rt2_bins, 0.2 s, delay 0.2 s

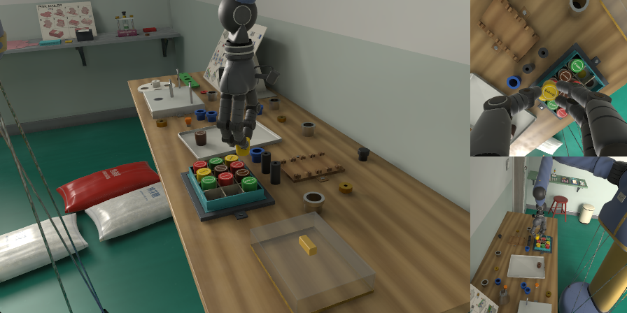R 562 -301 117, 1 1 -100, -90 -43 -1, 24, tips 0 -24 177, 15 23 179, -15 23 179. Camera 92 -931 460, 52 73 -45, 80 -59 -4

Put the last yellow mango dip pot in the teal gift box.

0 105 110 121 127 128 131 239 128 128 128 128 128 128 128 128 128
